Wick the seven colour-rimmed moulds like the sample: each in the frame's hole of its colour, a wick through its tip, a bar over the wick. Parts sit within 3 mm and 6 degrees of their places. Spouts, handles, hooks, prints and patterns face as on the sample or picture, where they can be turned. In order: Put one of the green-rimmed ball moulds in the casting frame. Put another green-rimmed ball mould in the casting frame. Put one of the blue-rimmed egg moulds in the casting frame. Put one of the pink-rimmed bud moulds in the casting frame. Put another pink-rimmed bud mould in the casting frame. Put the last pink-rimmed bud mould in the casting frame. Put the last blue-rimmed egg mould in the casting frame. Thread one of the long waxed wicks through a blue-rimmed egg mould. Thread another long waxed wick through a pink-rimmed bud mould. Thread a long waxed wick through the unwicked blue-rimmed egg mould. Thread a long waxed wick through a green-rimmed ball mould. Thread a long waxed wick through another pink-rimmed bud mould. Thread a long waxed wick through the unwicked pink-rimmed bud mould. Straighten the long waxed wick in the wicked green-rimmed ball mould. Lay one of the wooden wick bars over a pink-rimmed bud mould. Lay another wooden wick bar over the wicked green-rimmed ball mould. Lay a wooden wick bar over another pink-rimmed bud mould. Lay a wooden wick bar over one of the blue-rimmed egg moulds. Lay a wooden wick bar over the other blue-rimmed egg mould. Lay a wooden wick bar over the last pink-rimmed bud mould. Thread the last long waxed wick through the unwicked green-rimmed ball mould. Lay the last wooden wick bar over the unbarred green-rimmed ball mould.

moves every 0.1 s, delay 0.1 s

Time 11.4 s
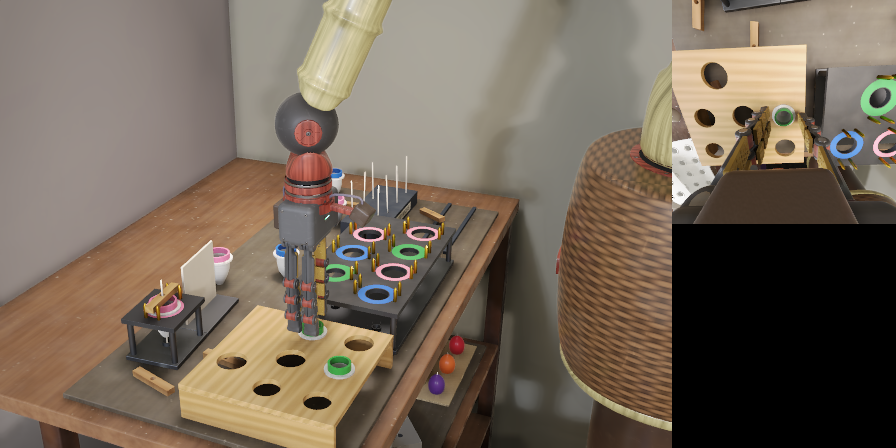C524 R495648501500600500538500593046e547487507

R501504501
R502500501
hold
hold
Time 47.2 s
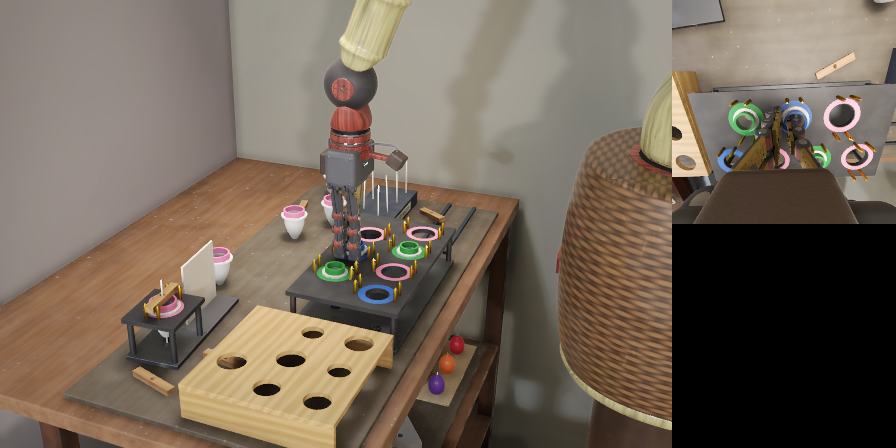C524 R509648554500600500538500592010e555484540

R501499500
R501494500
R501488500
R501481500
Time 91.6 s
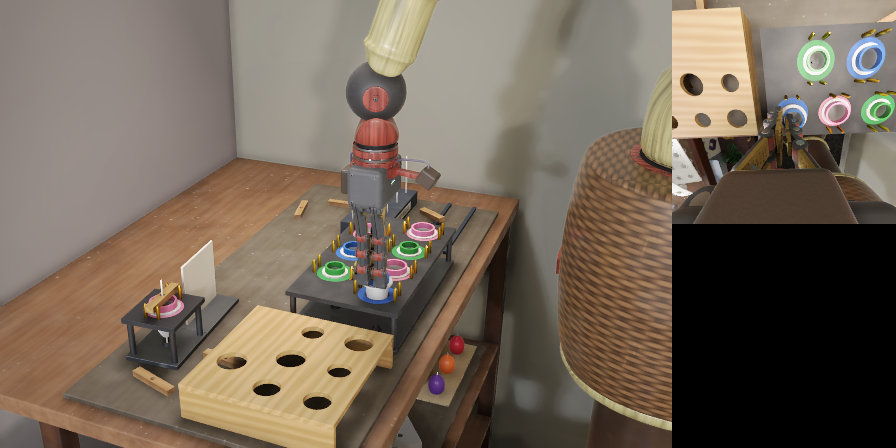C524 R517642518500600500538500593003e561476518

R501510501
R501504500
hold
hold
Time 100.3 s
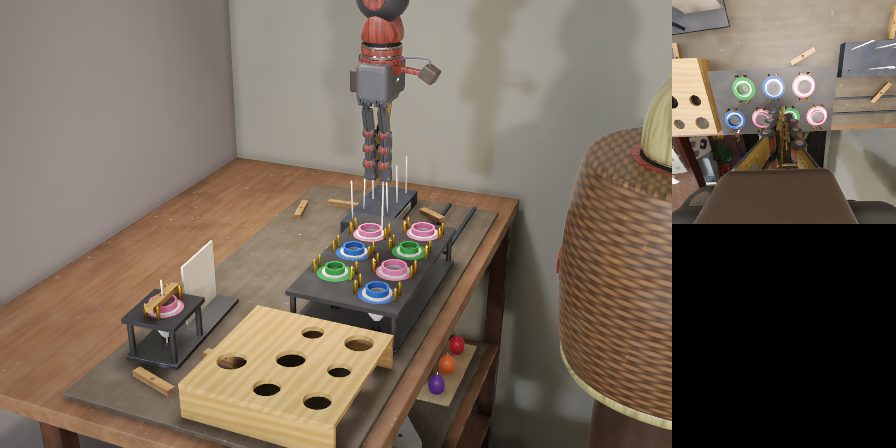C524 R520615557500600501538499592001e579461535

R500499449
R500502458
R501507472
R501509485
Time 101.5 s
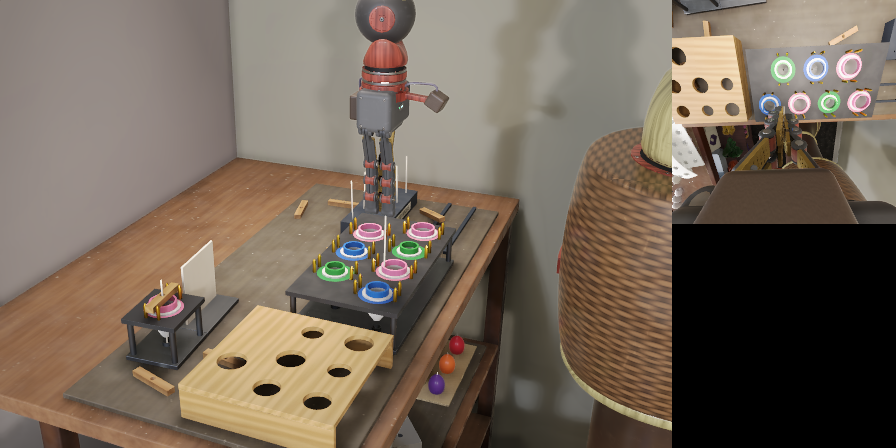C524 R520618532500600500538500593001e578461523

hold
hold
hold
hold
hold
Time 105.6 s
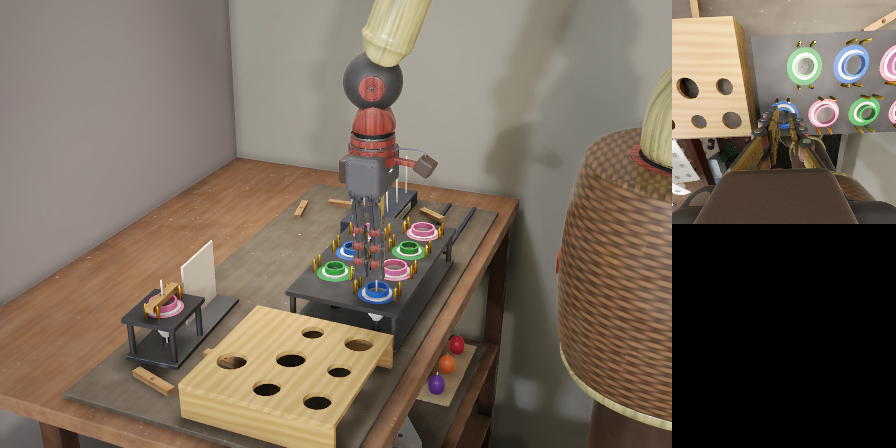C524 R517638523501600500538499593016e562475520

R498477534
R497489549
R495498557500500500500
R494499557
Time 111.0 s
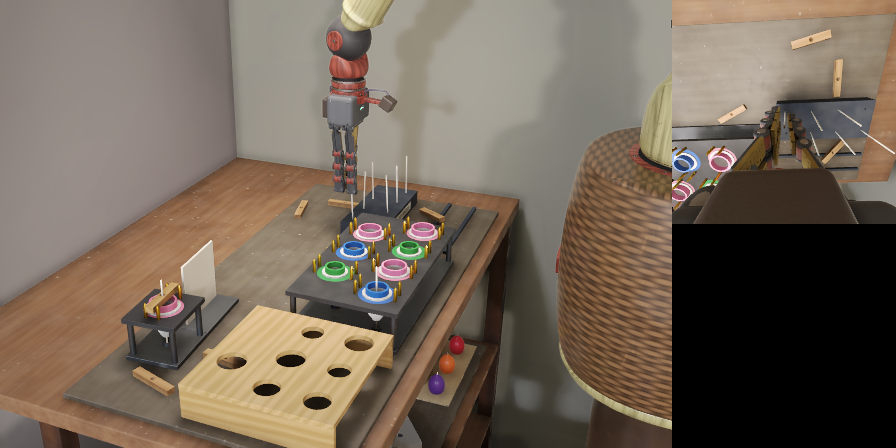C524 R508643616500600500538500593008e562493573

hold
hold
R501498498
hold
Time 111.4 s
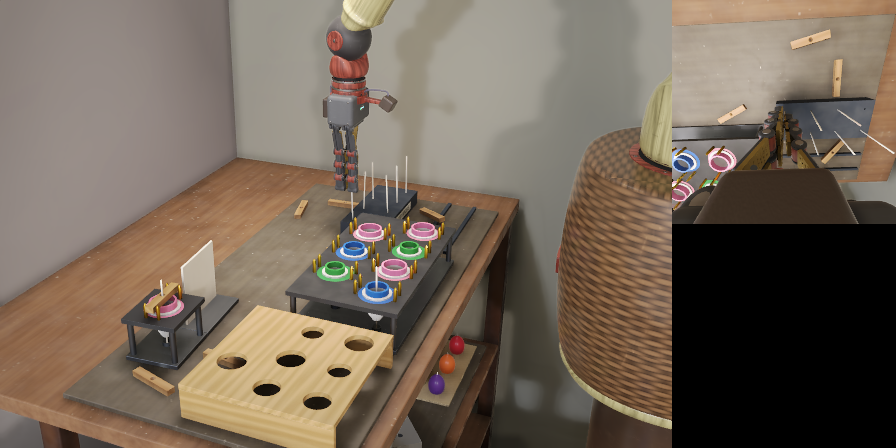C524 R508643616500600500538500593001e562493573

hold
R501494498
R501487498
R501475497
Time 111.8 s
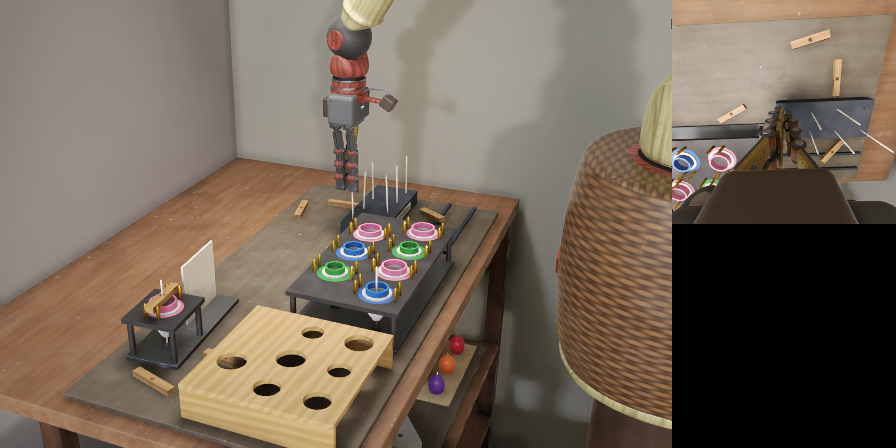C524 R508642616500600500538500593001e562493572

R502464493
R505458483
R509458469
R512464457
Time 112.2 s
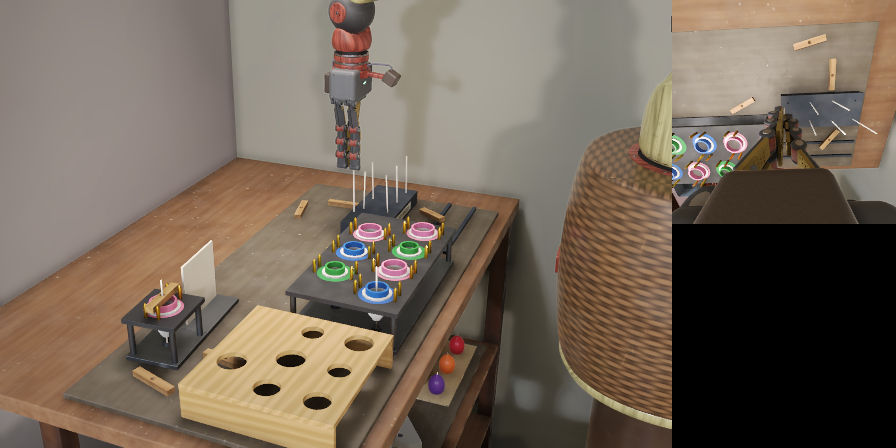C524 R509629612499600500538500593001e566484568

R514470450
R515478446
R515484444
R516489443
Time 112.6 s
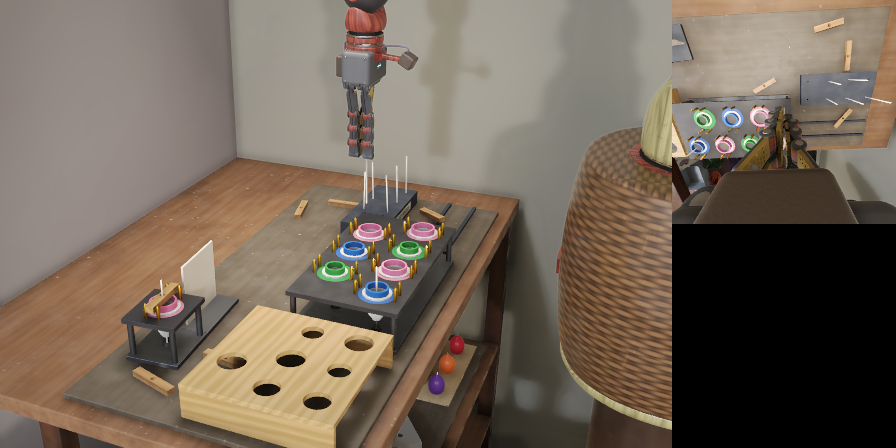C524 R515617592499600501538500593001e574470555

R517493443
R517496443
R517496443
R516498446
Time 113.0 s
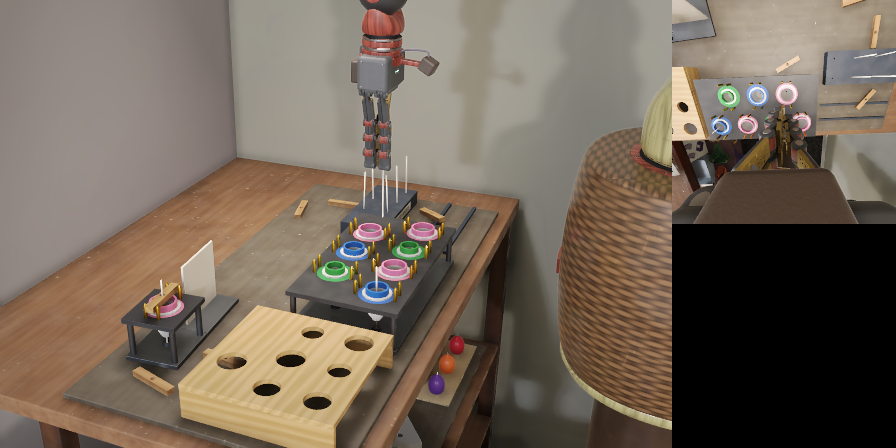C524 R522615569499600501538499593001e579462542

R514500452
R511504464
R507508479
R503508491
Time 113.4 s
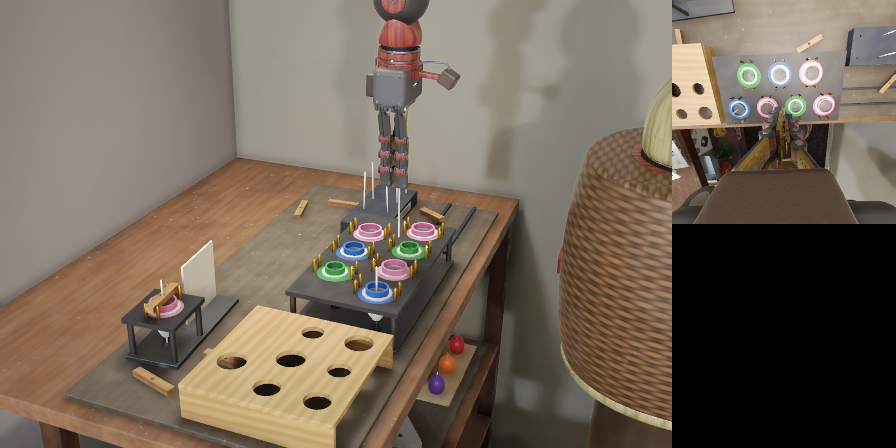C524 R527616551500600501538500593001e583459533

R502505497
hold
hold
R502498500
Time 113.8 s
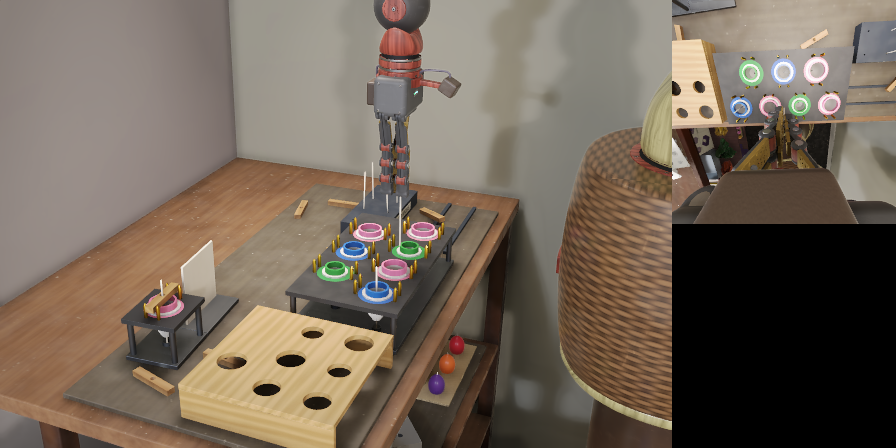C524 R527618550500600500538500593001e582460532

hold
hold
R502499502
hold
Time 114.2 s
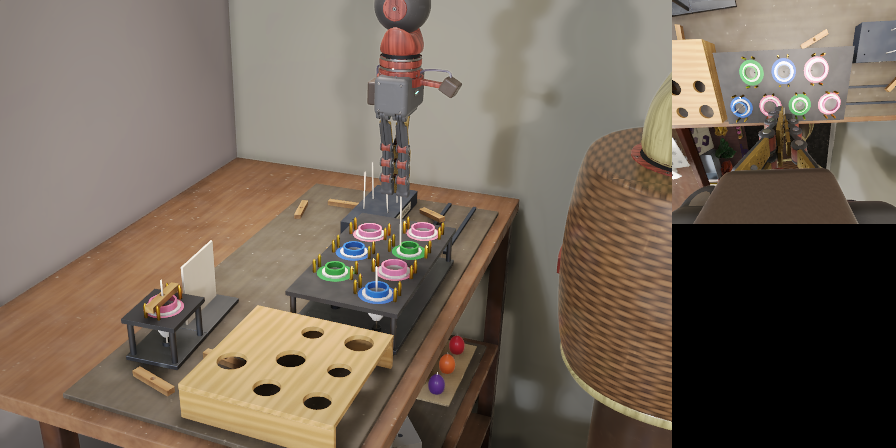C524 R527618550500600500538500593001e582460532

R502499502
hold
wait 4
R500500493
R499503485501500501500
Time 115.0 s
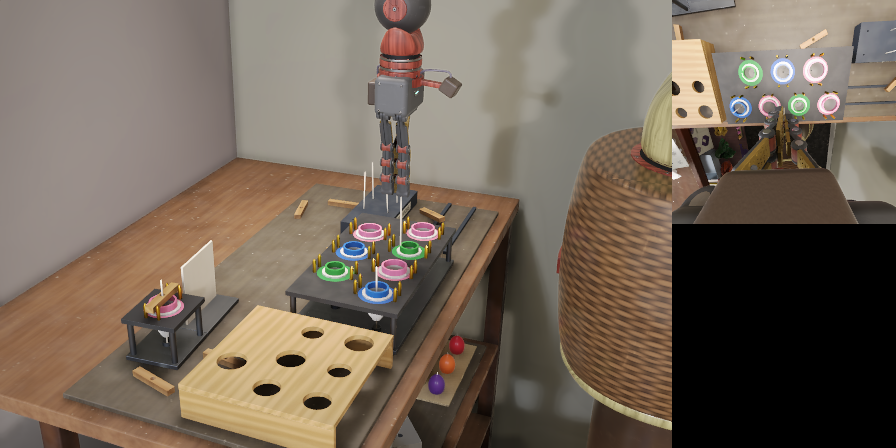C524 R527618551500600500538500593001e582460532

R497511477
R496518474501500502500
R497527482
R499532493
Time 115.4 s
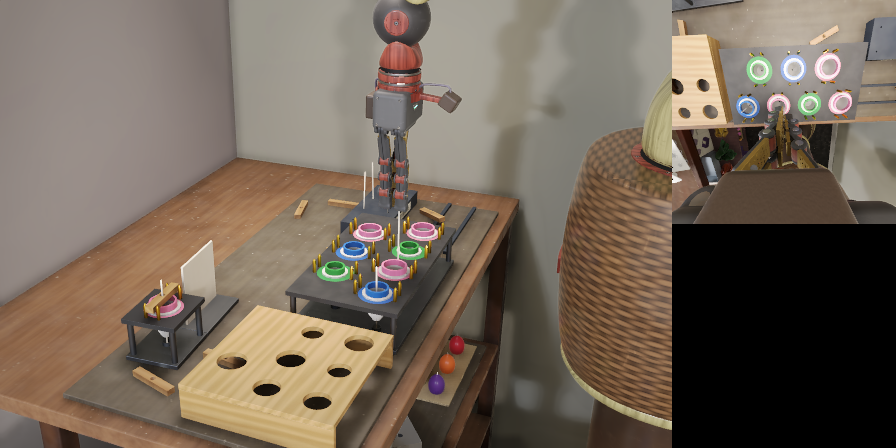C524 R526622542499600501538499593001e578462529

R501529500
R502522502500500501500
R502517501
R502515500
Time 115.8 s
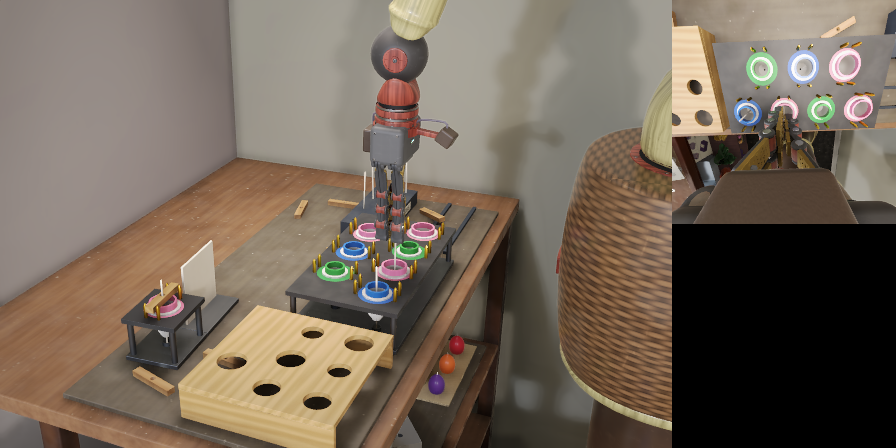C524 R525634540498600501538500593001e570470530

R501514501
R502514501
R501509501
R501504501
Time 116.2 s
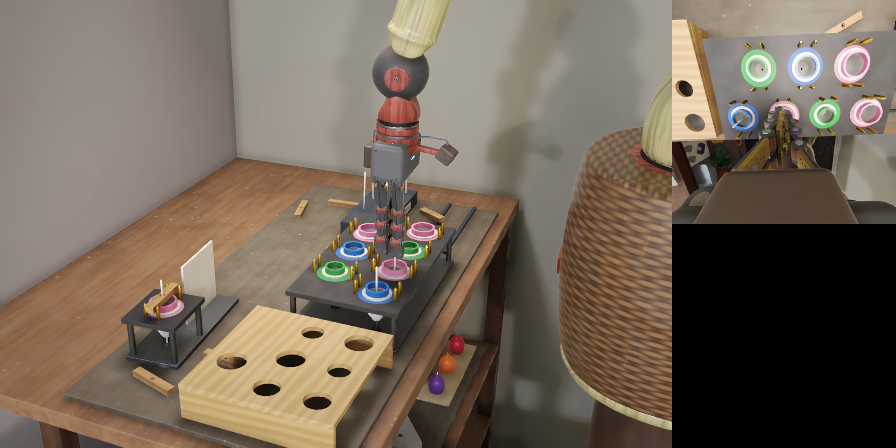C524 R525641541498600502538499593001e566474531

hold
hold
R501499500
hold
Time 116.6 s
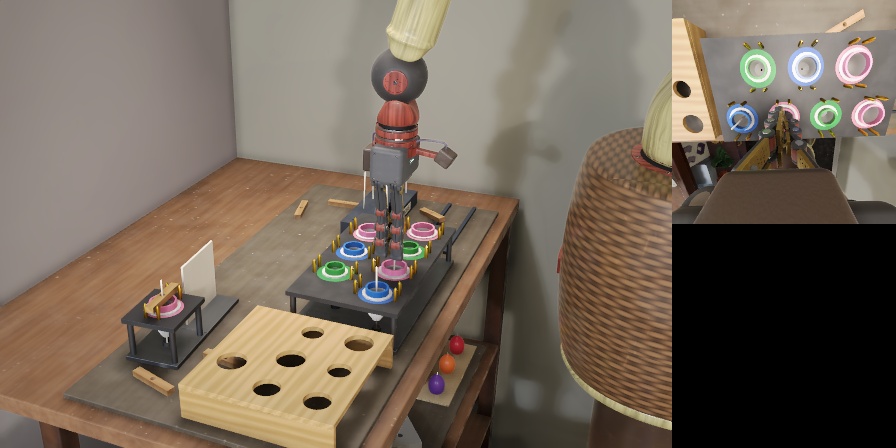C524 R525641541498600501538499593001e566475531

hold
hold
hold
R502498500500500500500
hold
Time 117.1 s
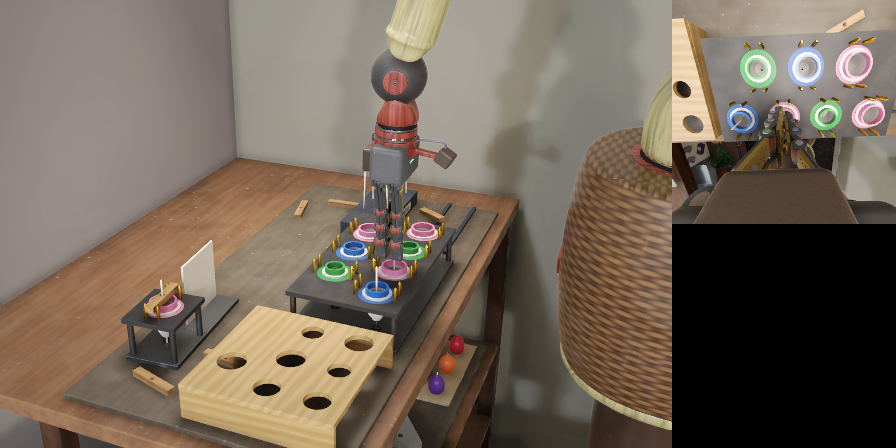C524 R525641541498600502538499593001e566475531

hold
R501498501
R501498501500500500510
hold
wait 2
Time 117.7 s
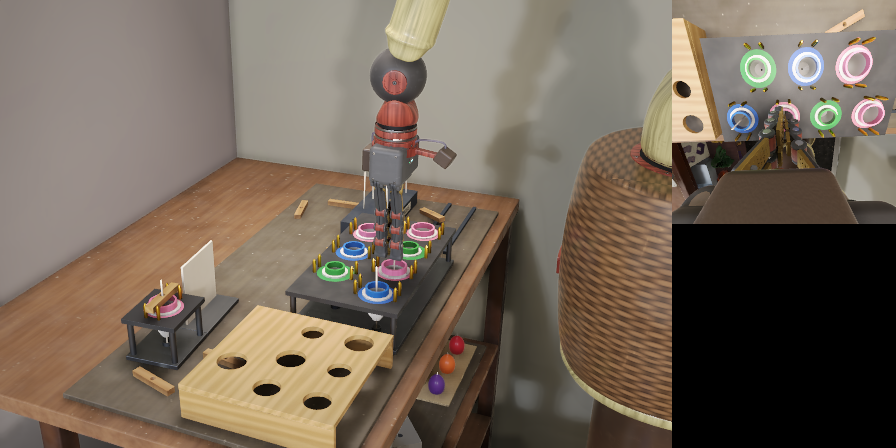C524 R525641541498600502538499593003e566475531

hold
hold
hold
R502493501500500501500
R502486502
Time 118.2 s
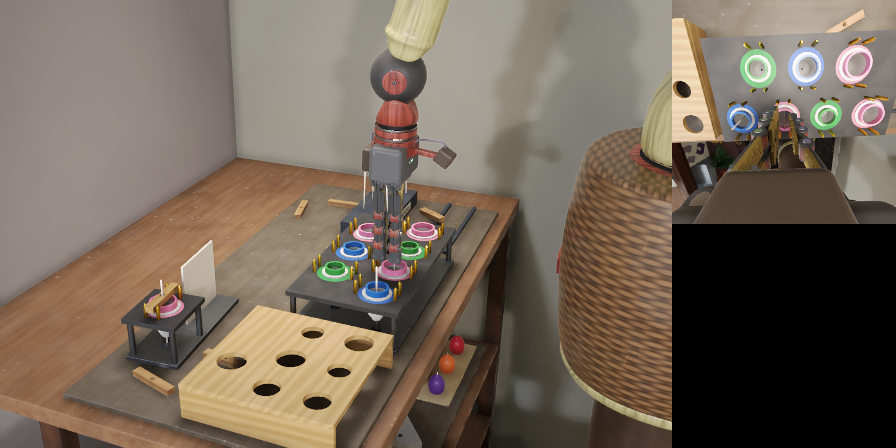C524 R525641540498600502538499593016e566475531

R502475508
R502471517
R502478534
R501490549
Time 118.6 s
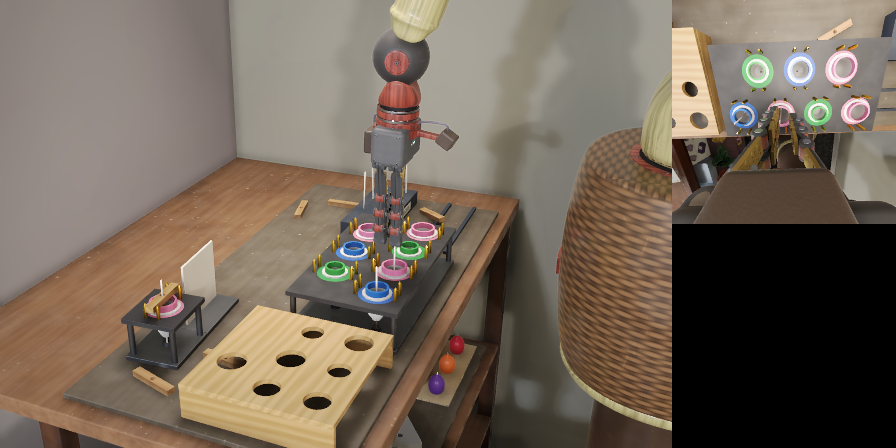C524 R525633544497600502538499593016e571469531

R501498558499500499500
R500499559
R501499558500500499500
R502499557
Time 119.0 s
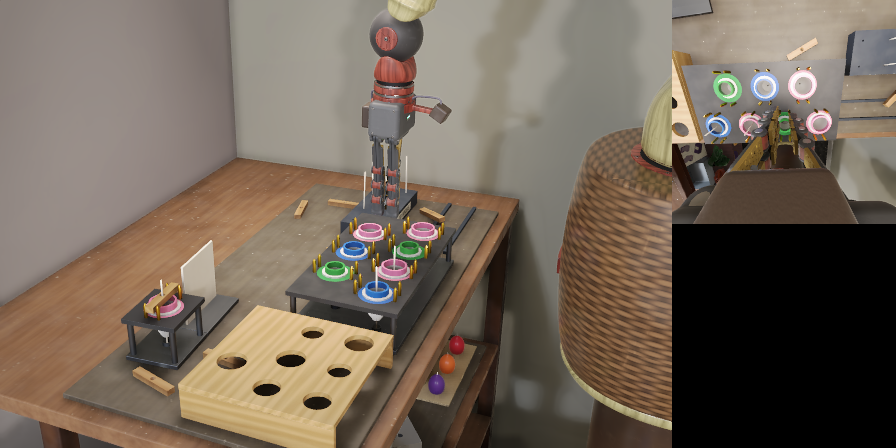C524 R524631565498600500538501593016e573470543

R502498557
R502499557
R501499557
R501499557500500499500
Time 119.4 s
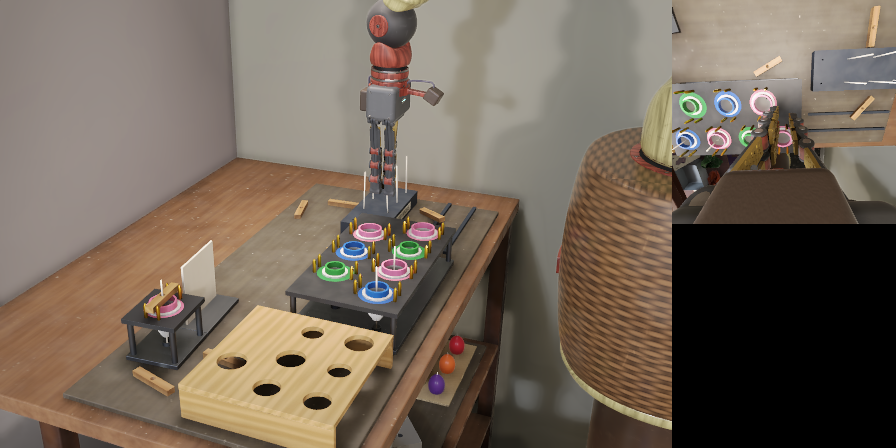C524 R524631588499600500538501593016e574473555

R501499557
R501500556
R501501549
R501503540
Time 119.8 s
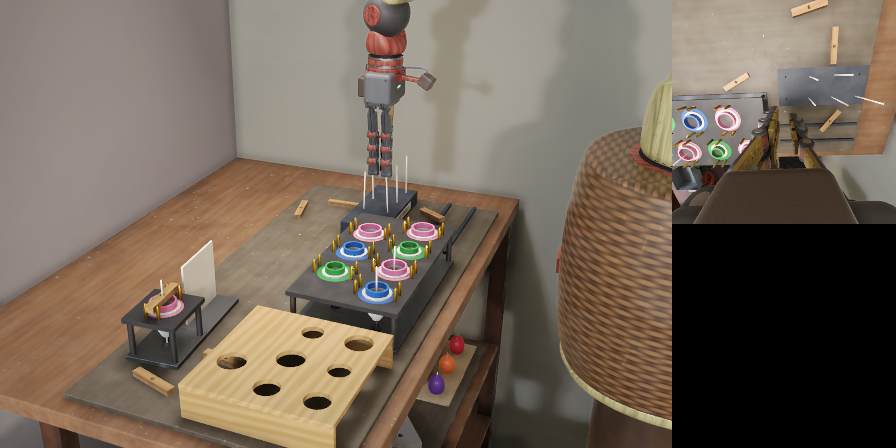C524 R524631612500600499538501593016e574479568

R501506525
R500508513
R500506503
hold
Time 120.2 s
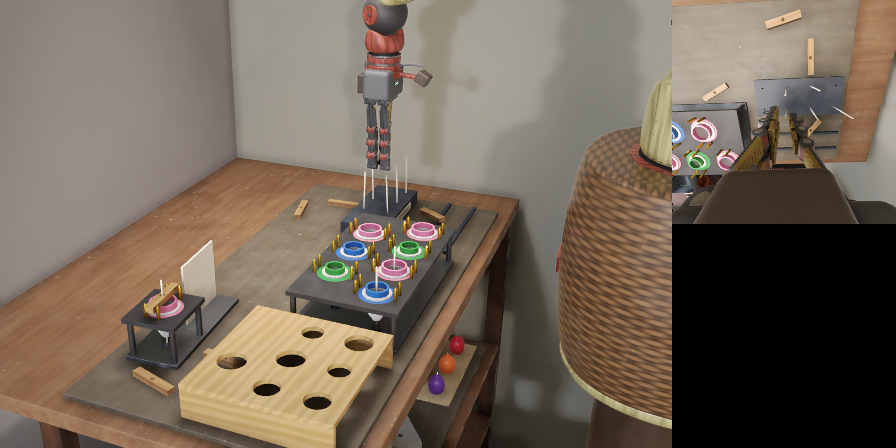C524 R524634624500600499538501593016e573485575

hold
hold
hold
hold
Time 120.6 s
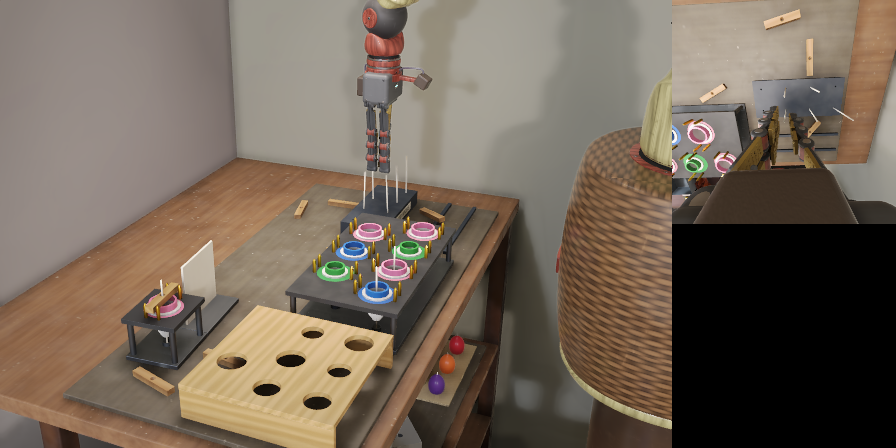C524 R524635624500600500538500593016e573485575

R500498498
hold
R500497497
hold
hold
